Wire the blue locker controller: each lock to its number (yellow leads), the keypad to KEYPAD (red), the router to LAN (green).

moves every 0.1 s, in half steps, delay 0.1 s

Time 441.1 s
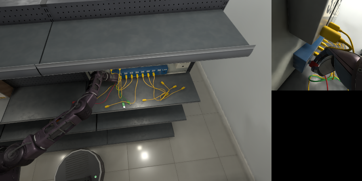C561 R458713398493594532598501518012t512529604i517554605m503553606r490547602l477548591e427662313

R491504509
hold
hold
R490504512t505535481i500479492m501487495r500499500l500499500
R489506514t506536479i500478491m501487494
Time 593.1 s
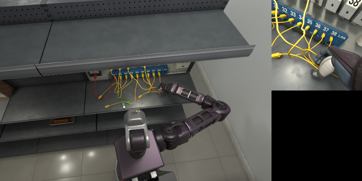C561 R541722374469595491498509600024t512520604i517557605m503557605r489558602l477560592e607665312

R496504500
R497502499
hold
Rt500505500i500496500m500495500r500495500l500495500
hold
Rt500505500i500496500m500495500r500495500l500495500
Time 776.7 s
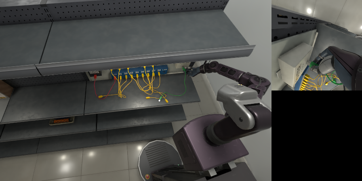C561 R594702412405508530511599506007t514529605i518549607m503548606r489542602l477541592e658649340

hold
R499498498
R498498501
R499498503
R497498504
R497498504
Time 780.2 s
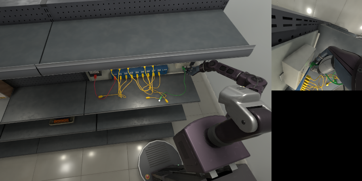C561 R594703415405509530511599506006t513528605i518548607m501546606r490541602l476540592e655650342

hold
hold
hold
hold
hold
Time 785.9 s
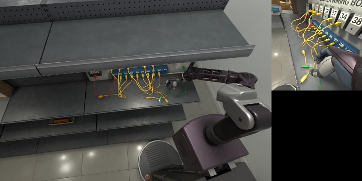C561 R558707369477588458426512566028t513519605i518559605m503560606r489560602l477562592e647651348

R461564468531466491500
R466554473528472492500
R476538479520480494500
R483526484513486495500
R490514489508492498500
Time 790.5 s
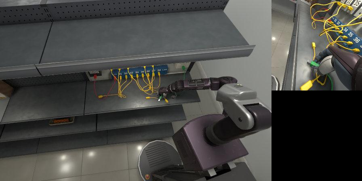C561 R547729365494598479413505549008t513530604i517551606m504550606r489544602l477546592e633665352

R502462504490510503500
R506458511480522506500
R510460515470534511500e523476497
R515466517462544513500e527484491
R521470518458548515500e531490486
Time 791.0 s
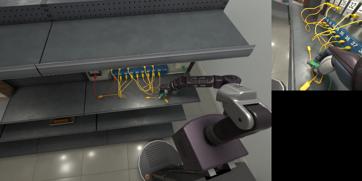C561 R548721366486594468421508560008t513530604i517551606m504550606r489544602l477546592e636661352

R524474517457548513500
R524476517460546514500
R525476514462544513500
R526476511464542512500
R525478509468538512500
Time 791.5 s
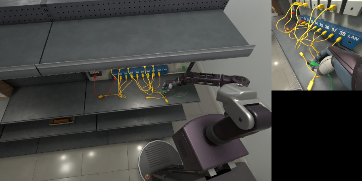C561 R553713371458575449448526581008t513530604i517551606m504550606r489544602l477546592e644659348

R524478508470536511500
R523480506470536511500
R523482506470536511500
R521484505472532510500t501518493i500487495m500492497
R518486504472532510500
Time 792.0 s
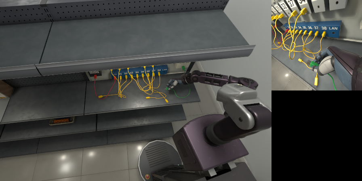C561 R560707373432553449474548584008t513530604i517551606m504550606r489544602l477546592e652657342

R514490506472532512500
R510492506472532512500
R505494506472532510500
R501498506470534511500
R497502508471534513500
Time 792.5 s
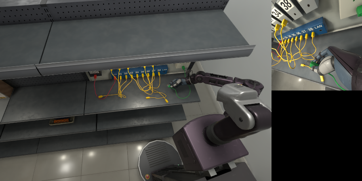C561 R562704376416536458490565576008t513530604i518550605m503550606r489544602l477546592e655657339

R494504510472534512500
R495504507481522507500e499496503
Re499494503
hold
hold
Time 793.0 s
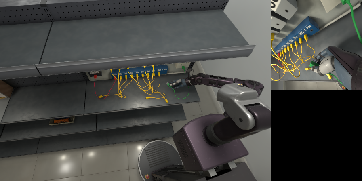C561 R562705378406522473500578563008t513530604i518550605m503550606r489544602l477546592e656657339

hold
hold
R494504505487514505500
R489510514473530509500
R486514521468538512500
R485516528468538512500
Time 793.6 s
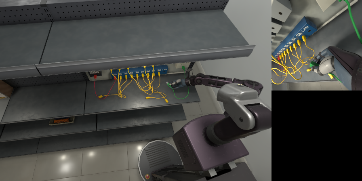C561 R561706380404517480503583556008t513530604i518550605m503550606r489544602l477546592e655658339

R487518536468538512500
R491520543466538513500
R495520550468538512500
R496522556467536510500
R498520557471532509500
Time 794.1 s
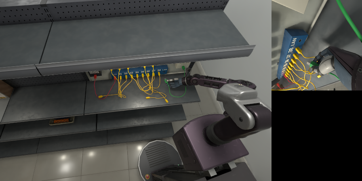C561 R558710391401504509507596528008t513530604i518550605m503550606r489544602l477546592e650662342

R501518554475528508500
R502512539483522507500
R502508526488516504500
R500504513494508501500
R498500505497504499500
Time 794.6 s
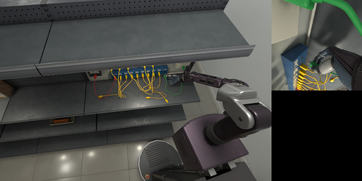C561 R559714404405502531504600507008t513530604i518550605m503550606r489544602l477546592e644665345

hold
hold
R499500498500500500500
hold
hold
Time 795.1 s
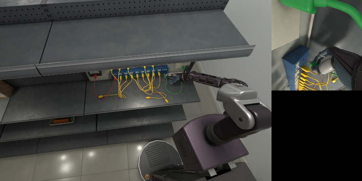C561 R559714405405503532505600506008t513530604i518550605m503550606r489544602l477546592e644665345

hold
R496496505498500496500
R494492510494498492500t502522490i498485493m500490495
R495492512494498492500t503523490i498484493
R496496509497500495500m501490495
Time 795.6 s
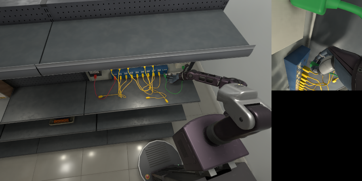C561 R559714407405507531508600503007t513530604i517550605m502549605r489544602l477546592e642664347

R498498505
R499500503t502523490m501492496
hold
hold
hold
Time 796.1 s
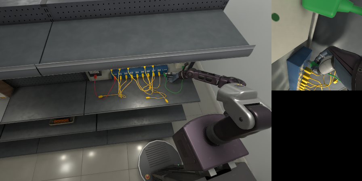C561 R559714408405508531509600503007t514530604i516550605m503549605r489544602l477546592e641664348

hold
hold
R498498496
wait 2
Rt501523490
hold
R496498497508500498500
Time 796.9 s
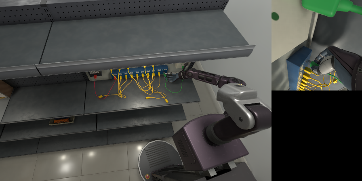C561 R559714408405508531509600503007t513530604i516550605m503549605r489544602l477546592e641664348

R496500497515502499500
R496500497513502500500e504494500
R499498498
R498496501
R496498502
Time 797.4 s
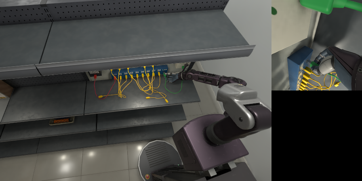C561 R558714408406506533510599510007t513530604i516550605m503549605r489544602l477546592e642663348

R496500502t500523489
R496500502
R497498504
R498498505
hold
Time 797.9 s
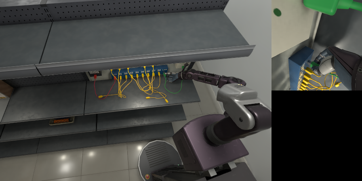C561 R558714409406506533510599510007t512530604i516550605m503549605r489544602l477546592e641664348

R497498506
hold
hold
Rt503522491
R496498502
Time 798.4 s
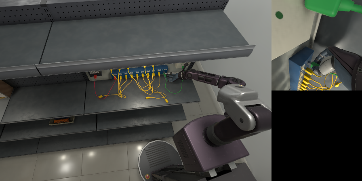C561 R558714409406506532510599510007t511530604i516550605m503550605r489544602l477546592e641664348

R496498497
R497498495498502501500
R499498494493502504500
R500498496490502503500
R500498496492502502500
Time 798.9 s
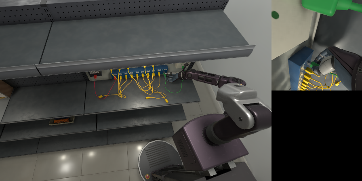C561 R558714409406506533508599506007t512530604i516550605m503549605r489544602l477546592e641664348

R498498496
hold
hold
R499498498
R501496497501500497500
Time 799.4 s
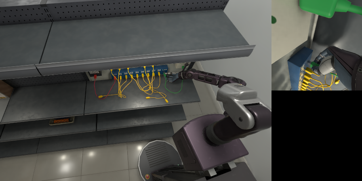C561 R559714409406506534508600504007t512530604i516550605m503549605r489544602l477546592e641664348

R499496498
R497498499
R496498502
hold
R498498501t503523490
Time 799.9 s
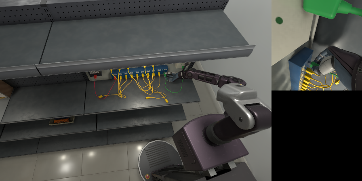C561 R559714409406507534509599504007t512530604i516550605m503549605r489544602l477546592e641663348

R497498504
R498498505
R497498504
hold
hold
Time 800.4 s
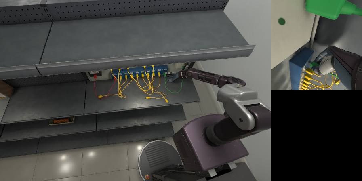C561 R559714409406507534509599504007t512530604i516550605m503549605r489544602l477546592e641664348

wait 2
R497498506501500497500t505528486i501481491m501489495
R497496511501500493500t505530485i501480491
hold
Ri502479490
R497498506
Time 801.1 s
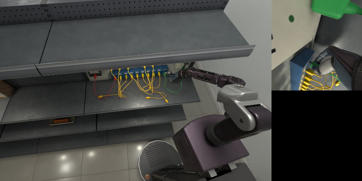C561 R558714410406510533512599504007t512530604i515550605m503549605r489544602l477546592e640663349

hold
hold
hold
R497498511t506531484i501478490
R496498513t506532482i501477489m501488494
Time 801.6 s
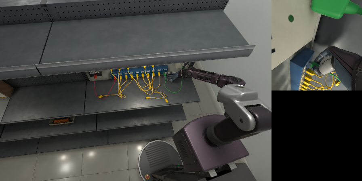C561 R558714410406510533512599504007t511530604i516550605m503549605r489544602l477546592e640663349

R496498513r501494497
Rt506532482i499478489
hold
Rt506535479i499478490m502487494r501496498l500498500
hold
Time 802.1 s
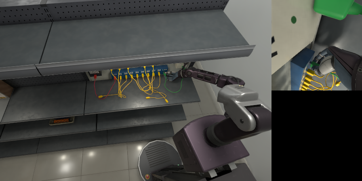C561 R558714411406510533512599504007t512531604i519550605m502550605r489543602l477545592e639663349

R495498512t506536478
R495498516
R495498516
hold
hold
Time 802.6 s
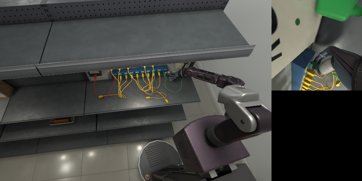C561 R558714411406510533512599504006t512531603i517551606m503550606r490543602l477544592e639663350

R495500516
R494500519
R493500522
hold
hold
hold
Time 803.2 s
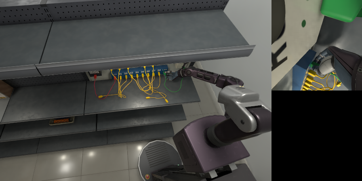C561 R558714412406510533512599504006t511531603i517551606m503550606r490543602l476544592e638664350

R496498518
R497498520
hold
hold
R496498518
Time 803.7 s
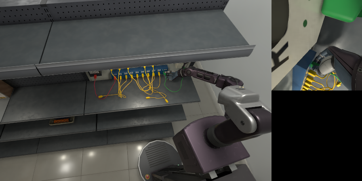C561 R558714412406510533512599504006t511531603i517551606m503550606r489543602l476544592e637664350

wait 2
R495498512
R496498505t507535480
R497498499t505526487i500484493m501492496r500501499l500504501
R497498495t502505498i501499499m501502499r499511501l499510501
R497498495t501489501i501509500m500510500r500514501l500517500
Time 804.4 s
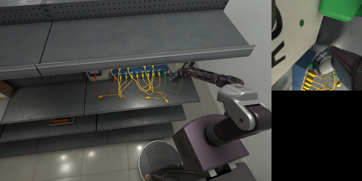C561 R558714412406510534512599505008t512531603i517552606m503551606r489546602l476548593e639663349

Rt501486501i501510500m500510500r501511500
Rt500485501i501509500m500509500r501509500
Rt500493501i500504500m500503500l501504499
R499498494t500498500
Rt500501500i500499500l500501500
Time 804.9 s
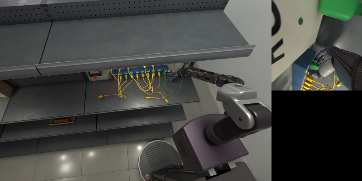C561 R558714412406510534512599505032t513517605i518562606m503561606r490560603l477562592e639663349

R508498489
R517496485i500499500
R535492480
R543488478502500499500t500501500i500499500m500499500r500498500l500498500
R531480482504496495500t500507499i500496499m500497499
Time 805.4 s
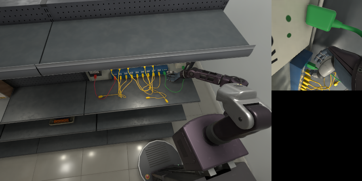C561 R564712408406510534512599505030t513518605i518560605m503561606r490561603l477562592e645661346

R512470485506490490500t500501500i500499500m500499500
R502452486511484483500t500507498i500496499m500497499e515462503
R500438482515476477500t500499500i500501500m500499500e519452501
R501422477521470471500
R503416471525464466500t500497501m500501500
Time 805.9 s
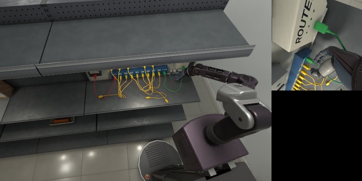C561 R567702405405520523524596516022t513523604i518558605m503558605r490559603l477561592e649654346

R506420472527460466500
R504432473527456470500
R501448477527454475500
R500462478529452478500
R500476478529452483500
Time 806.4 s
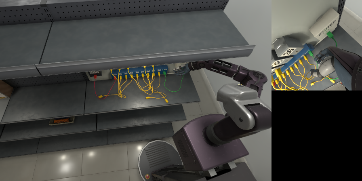C561 R568686398410542496535580549026t513520604i518559605m503559605r490559603l477561592e652645346

R500486478530450484500
R499494476531448486500
R495502473530448489500e508496494
R491510471529448491500e506498495
R488514468532446492500
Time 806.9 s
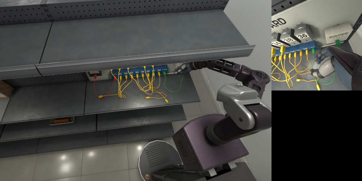C561 R569685391423557472515559579026t513520604i518559605m503559605r490559603l477561592e654643344

R485516463532446492500
R483518459534446491500
R480520454535448493500
R478520448535448493500
R475520443535446493500
